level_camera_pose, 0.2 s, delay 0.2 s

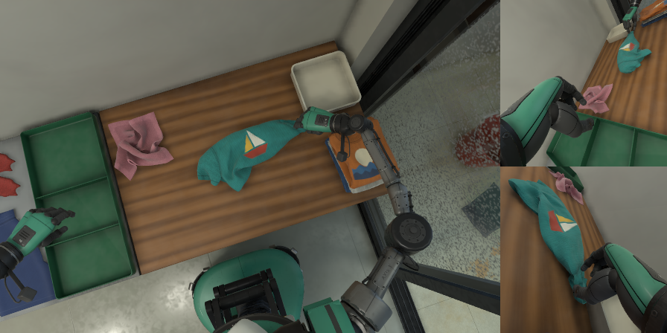R 183 1112 316, -19 97 12, -94 -22 26, 18, tips 15 24 124, 16 70 126, 6 43 74, -10 40 66, -21 39 60. L -476 894 2, 15 96 22, -51 26 -82, 16, tips 15 -25 124, 15 -69 125, 6 -43 75, -9 -40 66, -21 -39 59. Base. Camera 1164, 0 99 17, 100 0 0
R546778329481597512406478526018t500500500i500500500m500500500r500500500l500500500 L381724250515596522449526418016t500500500i500500500m500500500r500500500l500500500 B500500500

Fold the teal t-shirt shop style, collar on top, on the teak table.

R547772327486598510404484523018m500500499r500500499 L389726253514597519444524421017l500500499
